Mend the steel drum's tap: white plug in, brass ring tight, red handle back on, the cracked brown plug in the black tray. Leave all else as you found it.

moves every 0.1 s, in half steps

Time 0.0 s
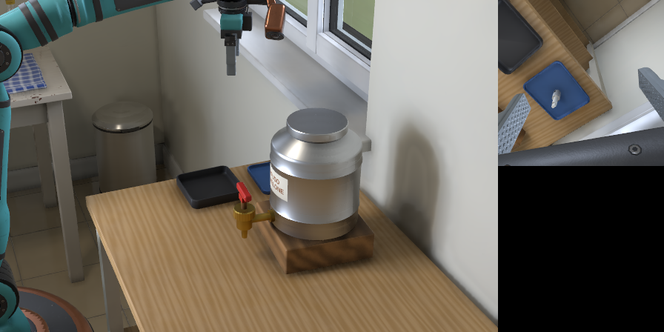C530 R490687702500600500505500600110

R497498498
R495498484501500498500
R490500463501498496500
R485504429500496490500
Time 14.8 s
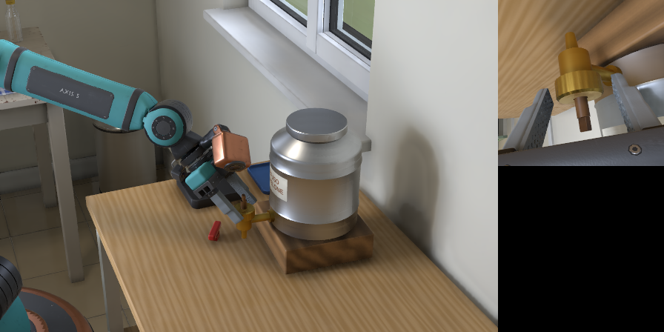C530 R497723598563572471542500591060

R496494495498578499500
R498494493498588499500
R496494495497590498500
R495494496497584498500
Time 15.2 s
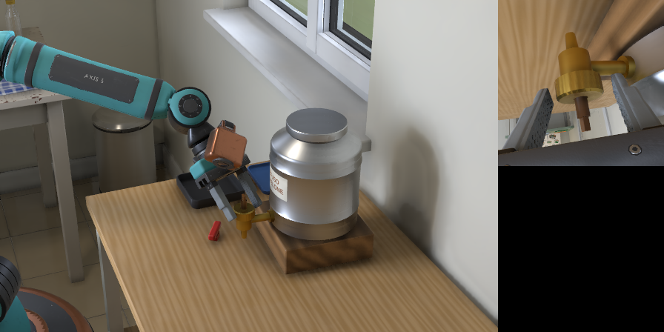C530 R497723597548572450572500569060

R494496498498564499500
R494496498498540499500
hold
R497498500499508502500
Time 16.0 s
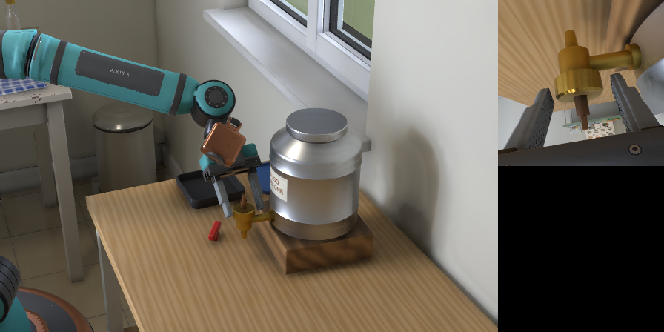C530 R497722597528570435592500540047

R496498499500498500460
R497498500500488500490
R497496500500472500490
R497494500502448501490
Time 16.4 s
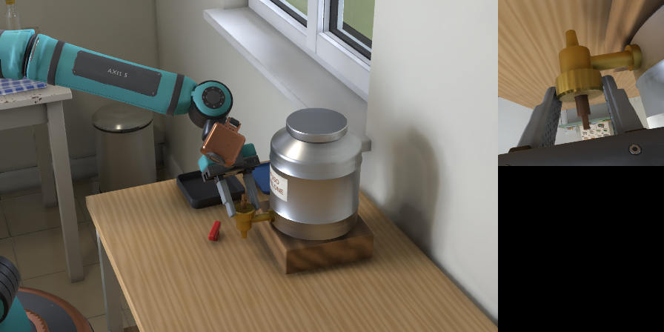C530 R497722597532570437589500545042

R499494502502426501500
R499492502500414500500
R500492500500416500500
R500492500498424499500
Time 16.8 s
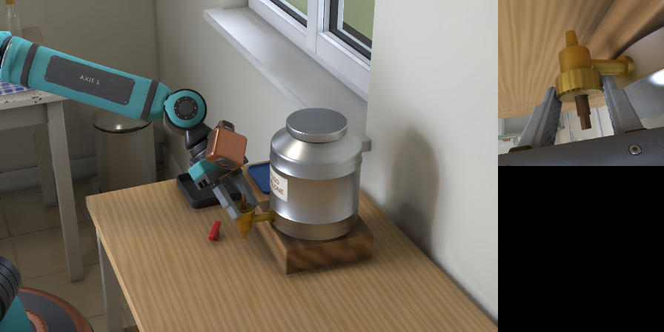C530 R497722597552571453568500574042

R500492500498432499500
R500494500498438499500
R500494500498442499500
R499494502498442499500
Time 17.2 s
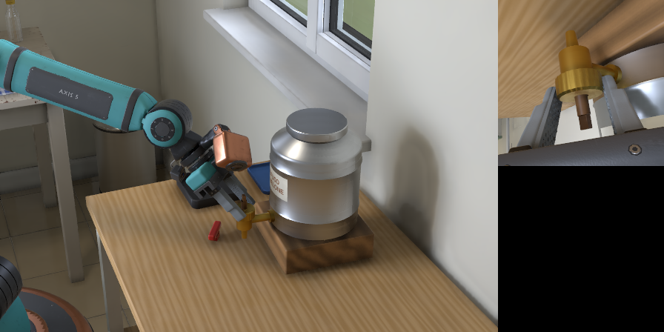C530 R498722597565571475536500593042

R500494503498442499500
R500492503498440499500
R500492503498434499500
R502492501500426497500
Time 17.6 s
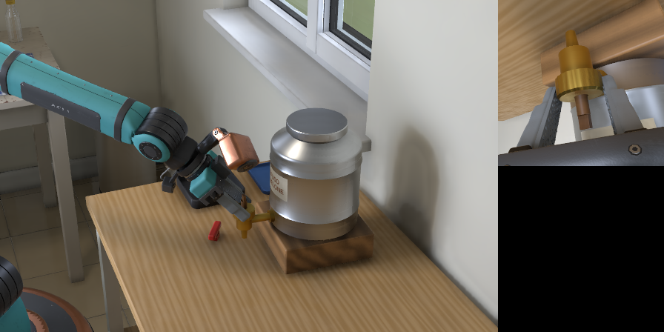C530 R498722598570572497505500600042

R502490501500418497500
R500492500500406497500
R498492499500394497500
R496496502501386496500
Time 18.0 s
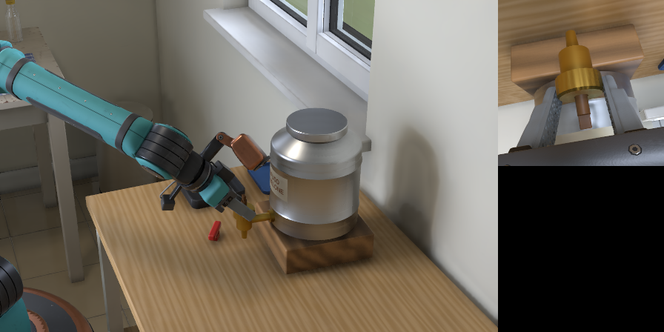C530 R498722599562572532454499589042

R495498504502388497500
R495498504502406497500
R495498504502430497518
R498498503502456497500
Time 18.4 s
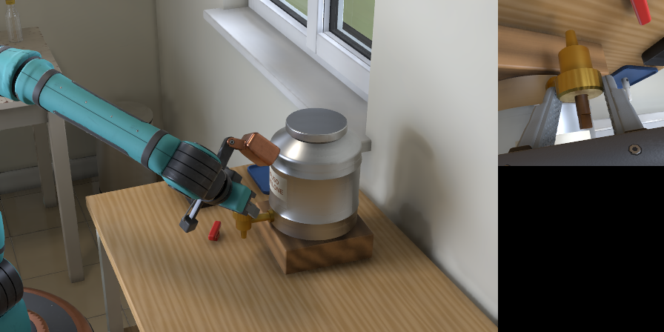C530 R497722600537571560415499553043

R499498502501482498500
R500496500501520498500
R500498500500554500500
R501496498500586500500
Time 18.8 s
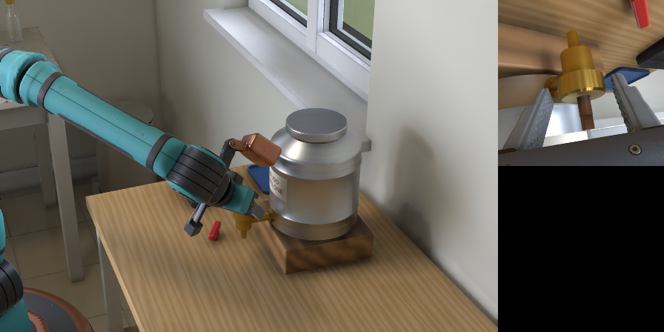C530 R497723599538571560416499554060

R501496498498606499500
R502496497498614499500
R501496496498614499500
R499496494500604497500
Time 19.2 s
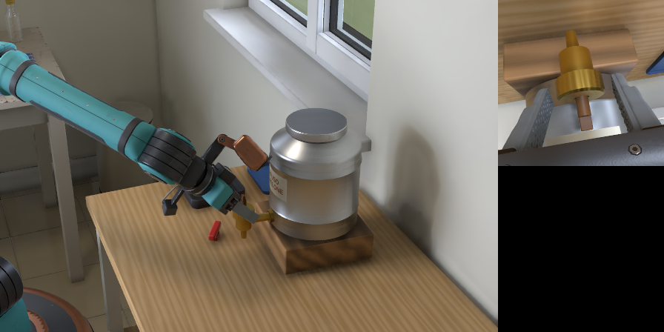C530 R498723599563572529459499591060

R498496493498592496500
R498494496498580496500
R498494496498570496500
R498492499500562497500
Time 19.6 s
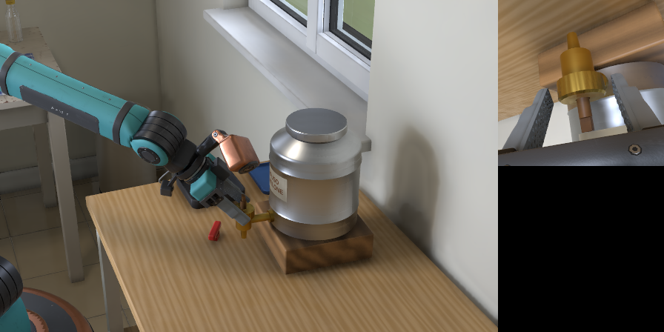C530 R498723598570572497504500600060

R498494499498558499500
R498494499498556499500
R498496499498558499500
R498496496498562499500
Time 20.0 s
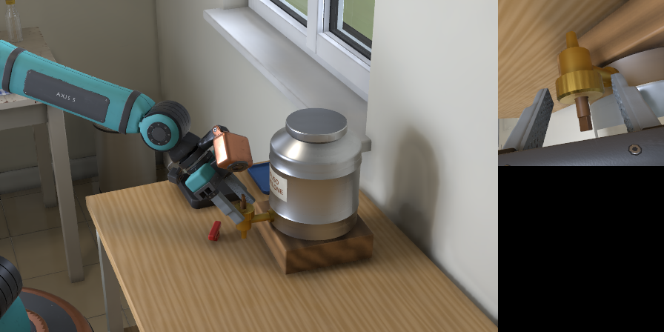C530 R497723598566571476534500594060

R498496496498566499500
R496494495498576499500
R496494495498586499500
R496494495498590499500
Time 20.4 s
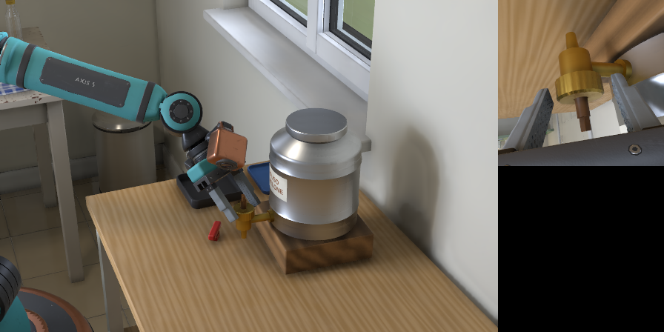C530 R497723597552572453567500574060

R495494496497586498500
R495494496498568499500
R496496499498542499500
hold
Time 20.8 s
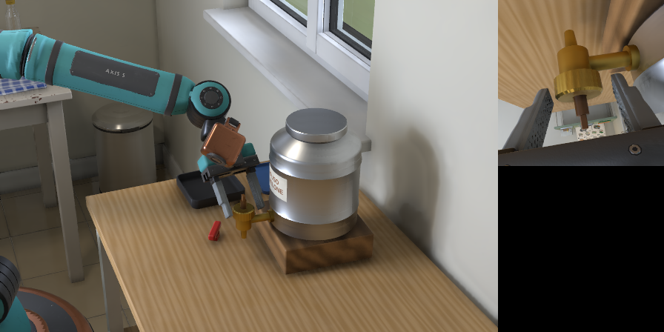C530 R497722597532571437589500545060

hold
hold
hold
hold
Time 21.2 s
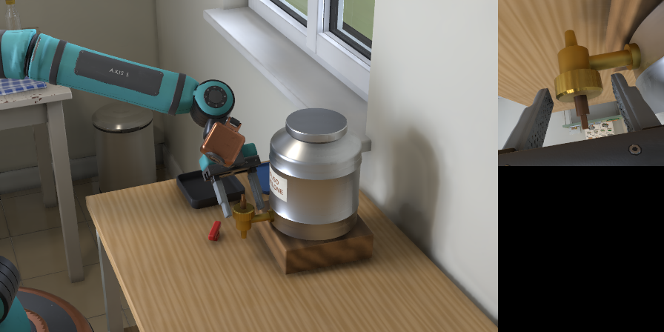C530 R497722597529571435592500540060

R496498499500500500460
R496498499500496500460
R496496499500482500460
R497496500500464500490
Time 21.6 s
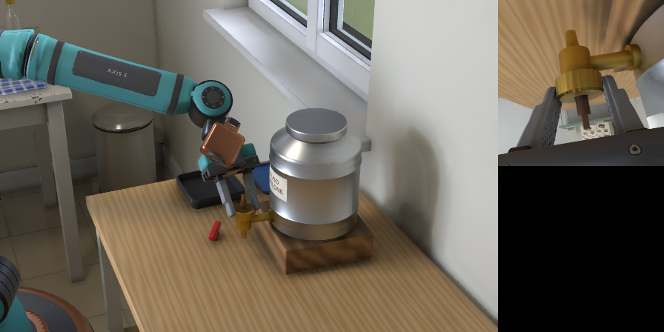C530 R497722597530571436591500542042

R497494500500440500490
R499492502500420500490
R500492500500414500500
R500492500499418502500
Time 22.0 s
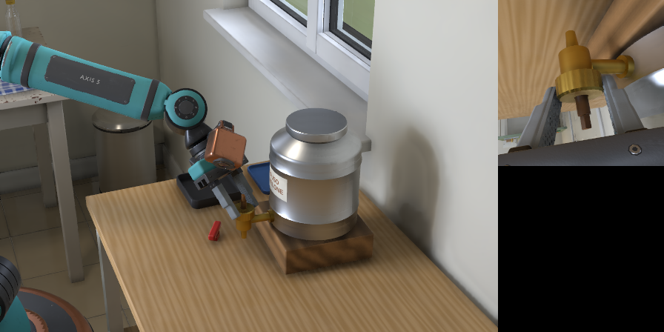C530 R497722597551571452569499572042

R500492500497426500500
R500492500498432499500
R500494500497438498500
R500494500497442498500
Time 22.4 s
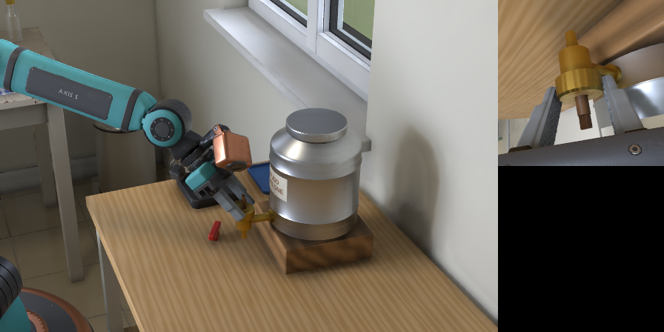C530 R498722597566572478532499595042

R502494501497442498500
R502492501497440498500
R503492502497438498500
R503492502498430499500
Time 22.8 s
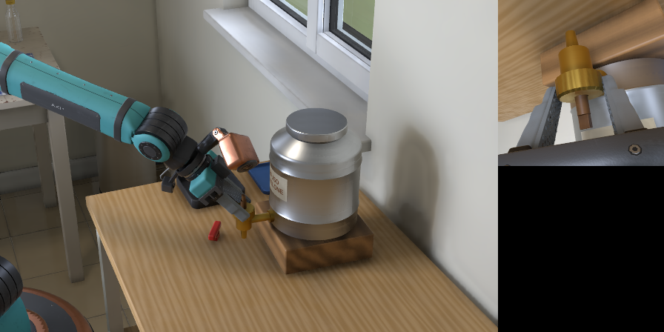C530 R498722598570572500500499600042

R503490502500424497500
R502490501500412497500
R500490500501400496500
R497494500501390496500
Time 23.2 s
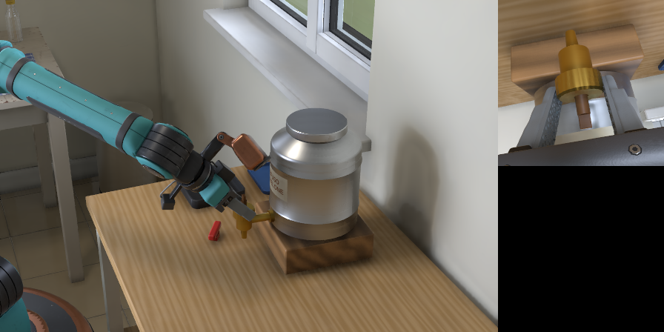C530 R498722599561572532454499589042

R496496502501384496500
R495498504502396494500
R495498504504416495518
R496498502502444497500
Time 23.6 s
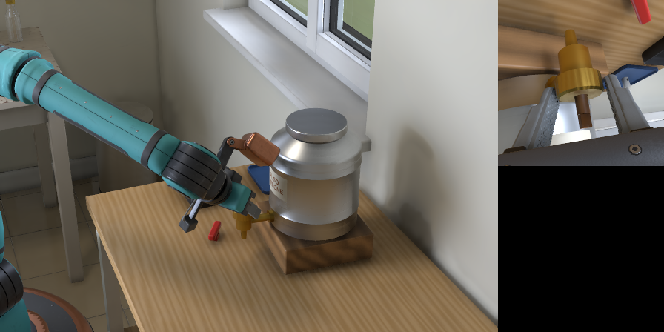C530 R497722599537571560415499553058

R498498503501468498500
R498496503501500498500
R499496502498536499500
R501498498498572499500
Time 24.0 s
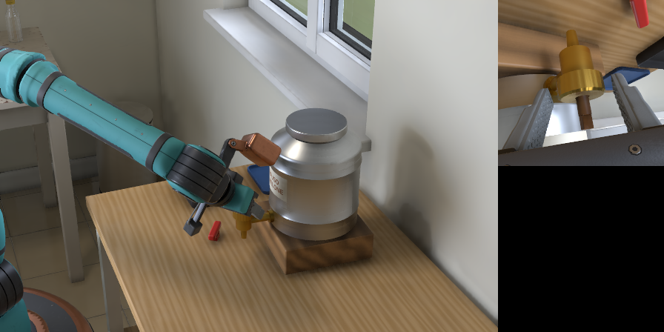C530 R497722599538571559416500555060

R502496497498598499500
R501496496500612500500
R501496496498616499500
R499496494500610497500
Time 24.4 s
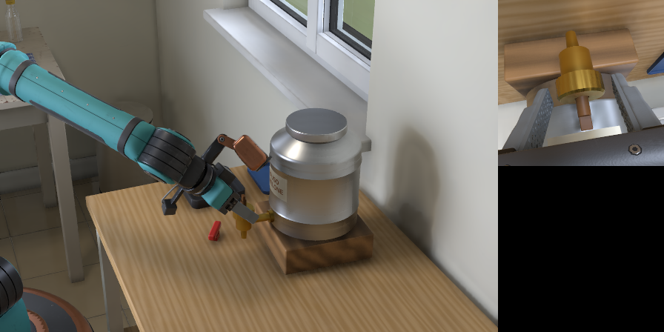C530 R498723599561572534453499588060

R499496494498598496500
R498494496498584496500
R498494496498574496500
R498494499500566497500
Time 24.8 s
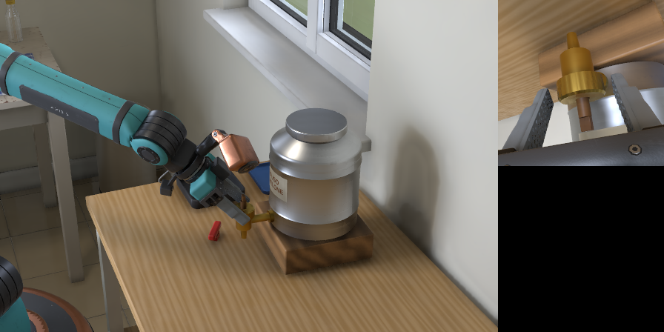C530 R497723598570572497504500600060

R498494499500560497500
R498494499498556499500
R498494499498556499500
R498494496498558499500
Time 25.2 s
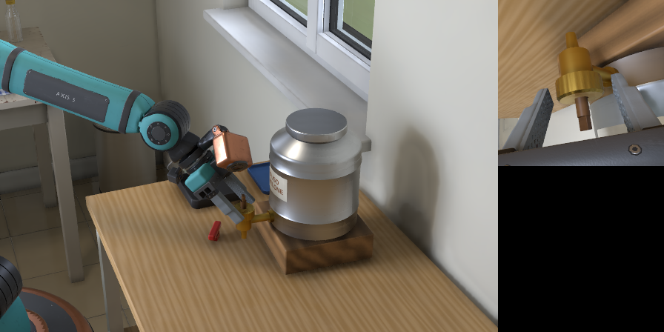C530 R497723598566571476534500594060

R498496496498564499500
R496496495498572499500
R496496495498582499500
R496494495498590499500
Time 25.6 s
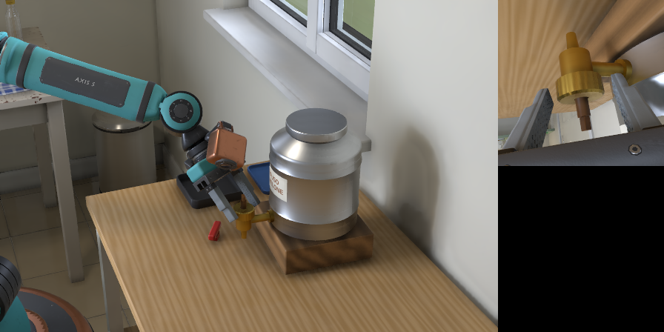C530 R497723597552572453567500574060

R496494495498588499500
R495494496498578499500
R494496498498556499500
hold
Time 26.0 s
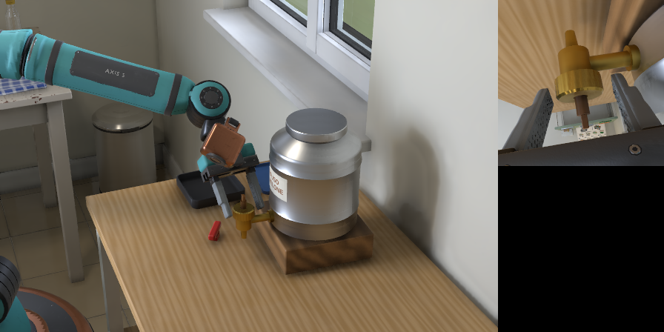C530 R497722596532571437589500545060

hold
hold
hold
hold
R497498500500498500460
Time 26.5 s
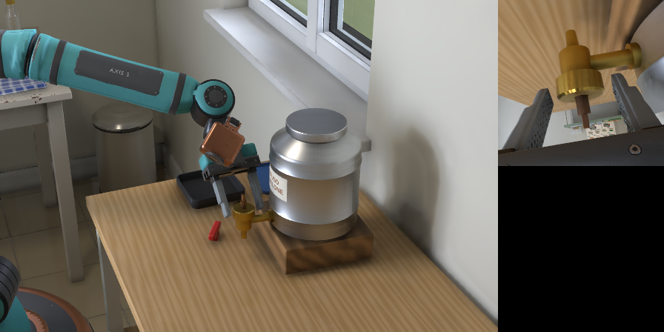C530 R496722596528571435592500539060

R497498500500494500460
R497496500500482500460
R497496500500464500490
R497494500500440500490
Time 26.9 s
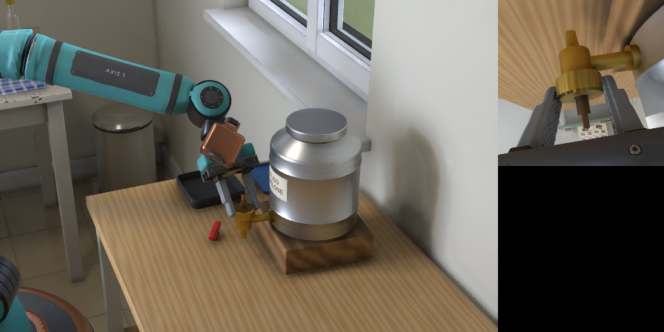C530 R497722597531571437590500544042

R500492500500420500490
R500492500500414500500
R500492500499418502500
R501492498498426499500
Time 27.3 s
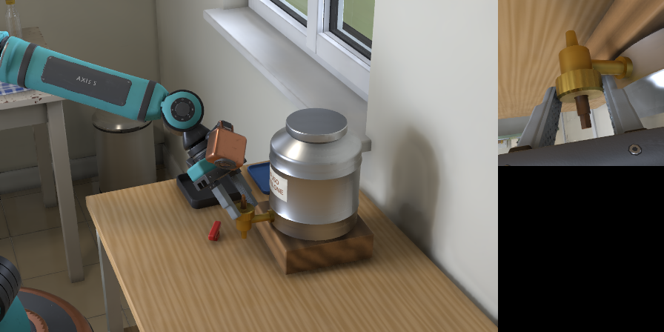C530 R497722597556572458561499579042

R502492501498432499500
R502492501497438498500
R502494501497440498500
R502494501497442498500
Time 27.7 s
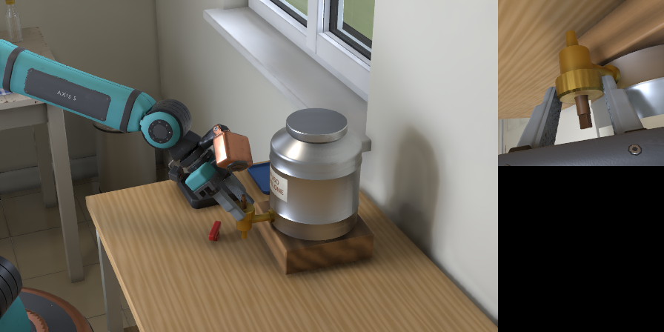C530 R498722597567572480529499596042

R503492502498440499500
R503492502498438499500
R503492502500430497500
R503490502500424497500
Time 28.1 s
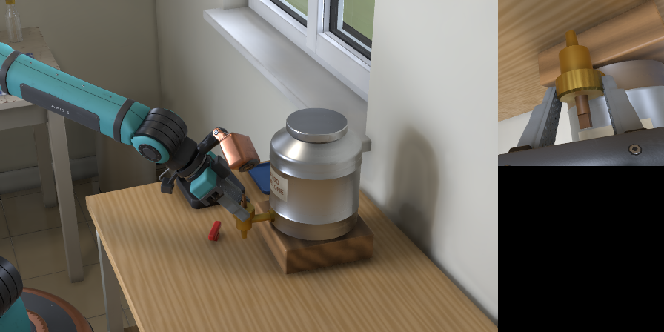C530 R498722598569572503496499600042

R503490502500412497500
R502490501501400496500
R499492502501390496500
R498496503501384496500
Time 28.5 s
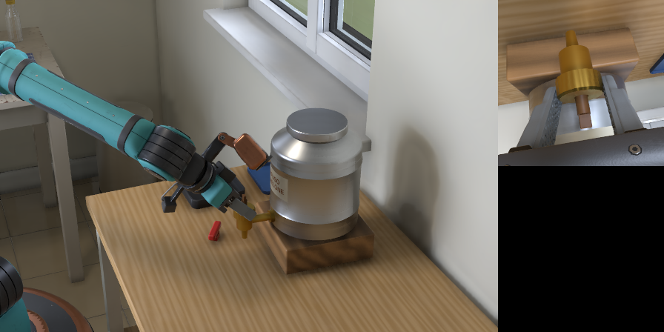C530 R498722599559572537448499585042

R495498504502396494500
R495498504504416495518
R495498504502444497500
R498498503501466498500
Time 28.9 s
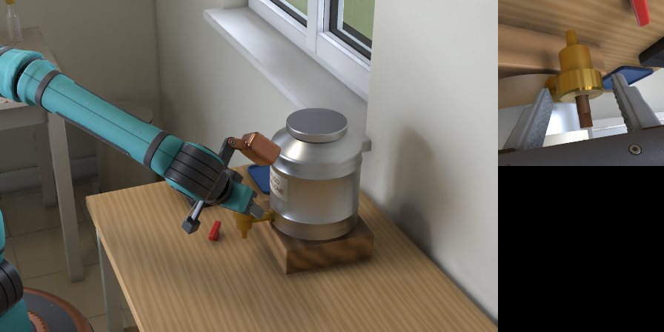C530 R497722599537571560415499553060

R498496503501500498500
R500496500500536500500
R501498498500572500500
R501496498498598499500
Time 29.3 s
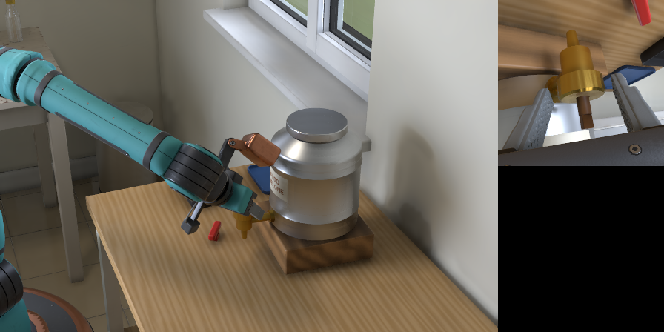C530 R497722599538571559416499555060

R502496497498612499500
R501496496498616499500
R500496493500610497500
R498496493498598496500
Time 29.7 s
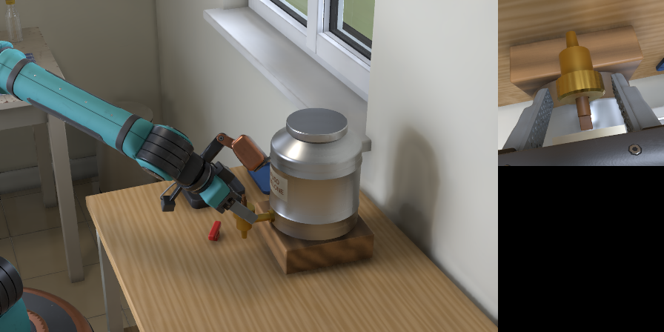C530 R498723599565572524466499594060

R498494496498584496500
R498494496497574498500
R498494499498566499500
R498494499500560497500
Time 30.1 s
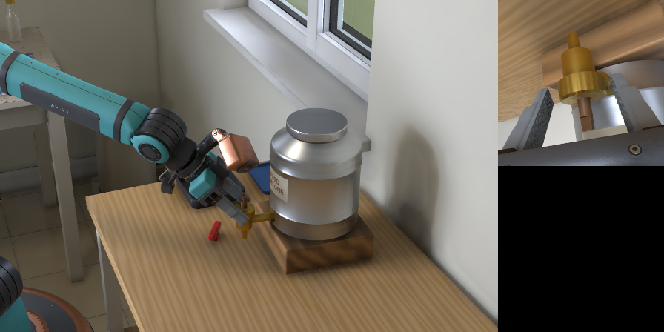C530 R497723598569572494509500600060

R498494499500556497500
R498494499500556497500
R498494496498558499500
R498496496498564499500
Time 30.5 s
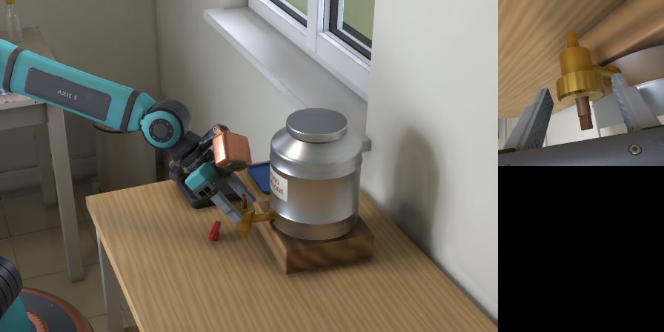C530 R497722597565571474538500592060

R496496495498572499500
R496494495498582499500
R496494495498590499500
R495494496497588498500
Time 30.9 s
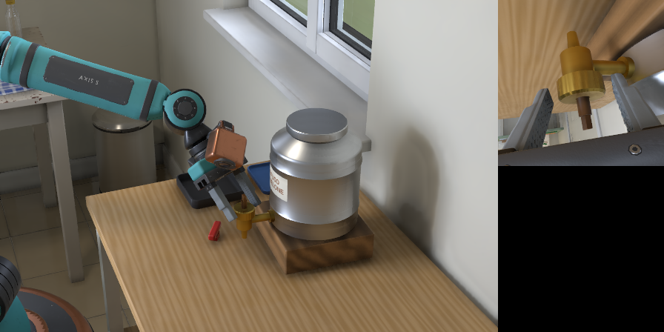C530 R497722597549572450572500570060

R495494496497578498500
R494496498497556500500
hold
hold
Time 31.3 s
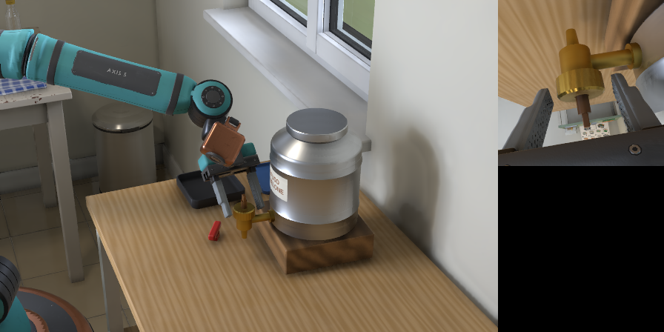C530 R497722596529571436591500541060

hold
hold
hold
R497498500500498500460
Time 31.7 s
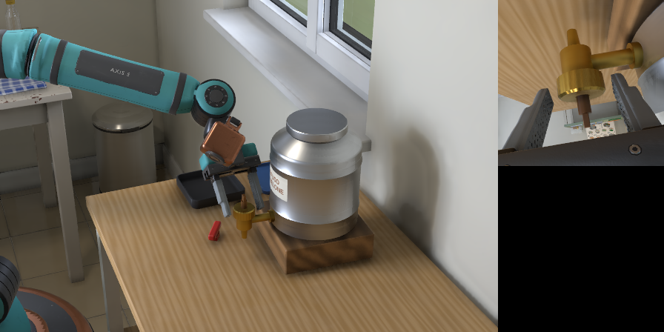C530 R497722596528571435592501539060

R497498500500494500460
R497496500501482498460
R496496499501464498490
R497494500500440500490
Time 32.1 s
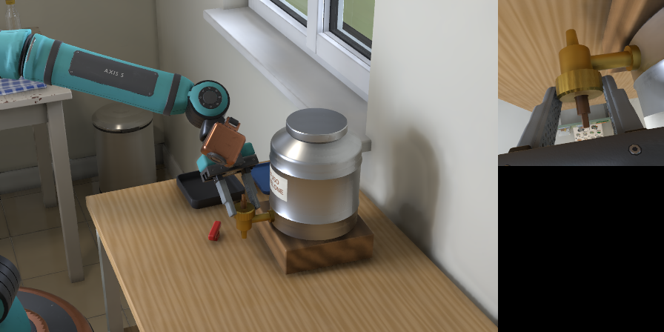C530 R497722597535571439587500550042

R497492500500420500490
R500492500500414500500
R500492500500418500500
R500492500500426500500
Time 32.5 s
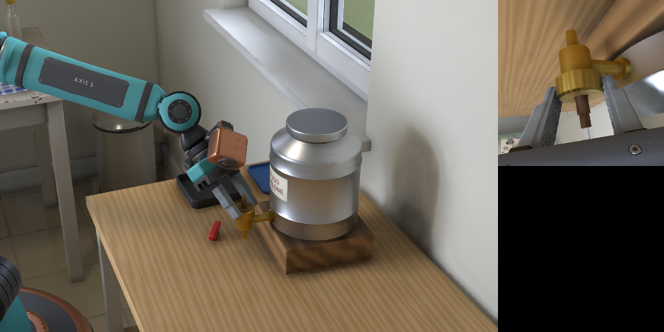C530 R497722597558572460556500583042

R500492500498432499500
R500494500500438497500
R500494500500442497500
R502494501500442497500
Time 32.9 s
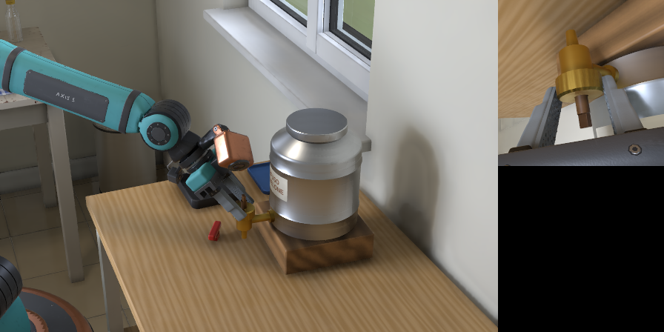C530 R498722598568572482525500597042

R502492501500440497500
R503492502500438497500
R503492502500430497500
R503490502500424497500
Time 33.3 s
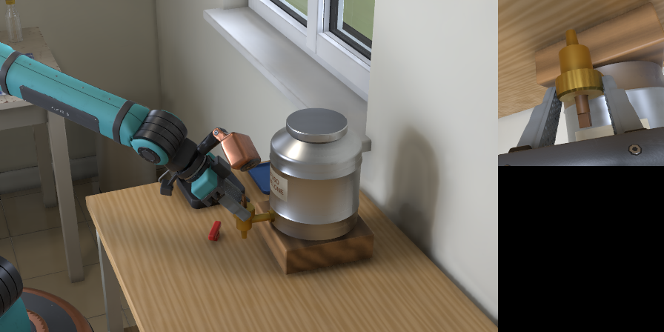C530 R498722598569572507491500600042

R502490501500412497500
R500490500501400498500
R499494502502390497500
R496496505502384497500
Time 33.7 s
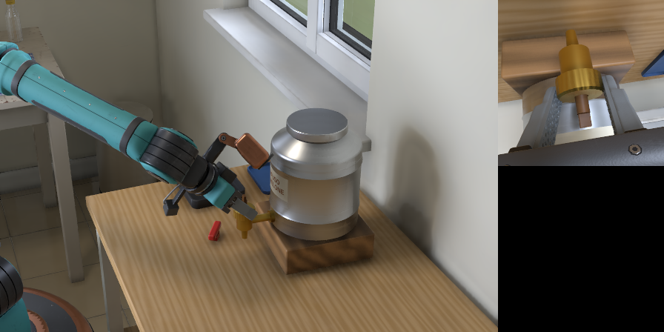C530 R498722599556572541441500581042

R494498505502396497500
R495498504502416497518
R495498504502444497500
R498498503502466497500
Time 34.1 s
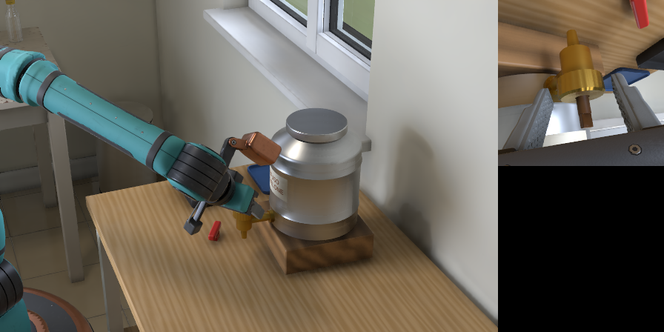C530 R497722599534571561413500548060

R498496503501500498500
R499496502500536500500
R501498498500572500500
R501496498500598500500
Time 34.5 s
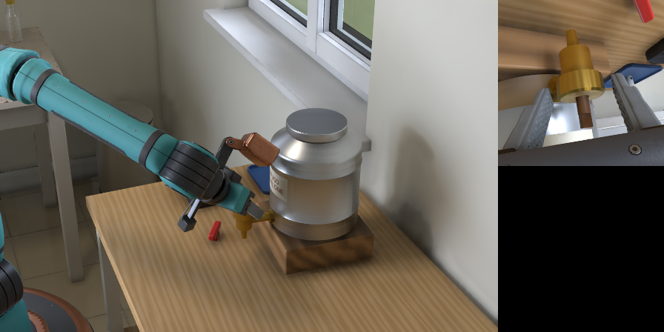C530 R497722599545571554423500564060

R502496497500612500500
R501496496498616499500
R500496493500610497500
R499494494498598496500
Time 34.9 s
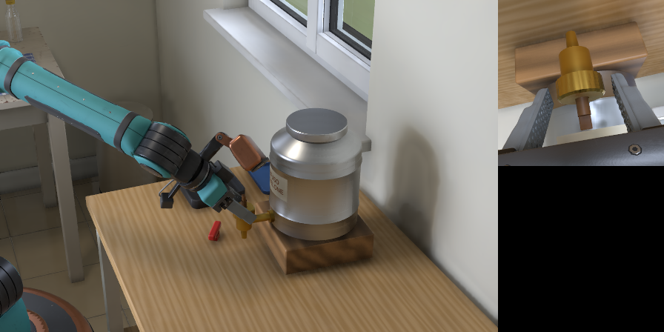C530 R498722598567572520473499596060

R498494496498584496500
R498494496498574496500
R498494499498566496500
R498494499500560497500
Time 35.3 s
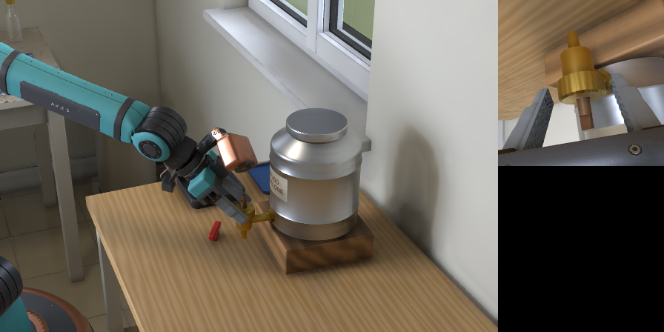C530 R497722598569571491513500599060

R498494499498556499500
R498494499498556499500
R498496496498560499500
R498496496498564499500
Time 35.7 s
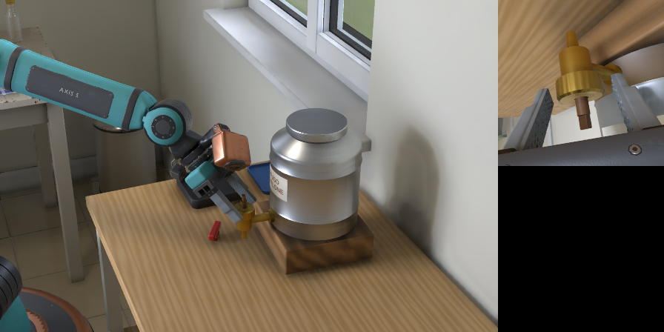C530 R497722597565571473538500592060

R496496495498570499500
R496494495498582499500
R496494495498590499500
R495494496498588499500
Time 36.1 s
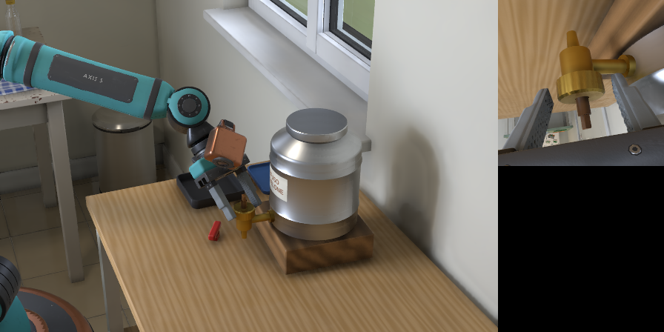C530 R497722597545572447576500565060

R495494496497578498500
R494496498498556499500
hold
hold
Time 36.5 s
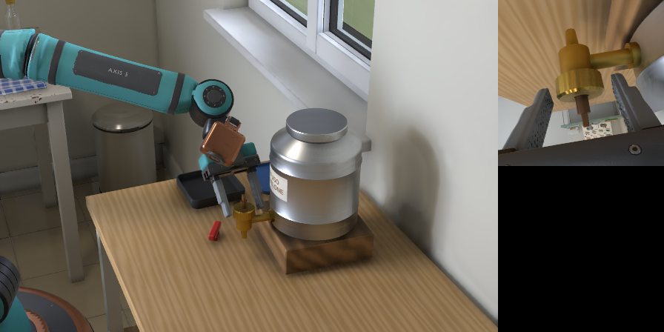C530 R497722596529571435591500541060

hold
hold
hold
R497498500500498500460
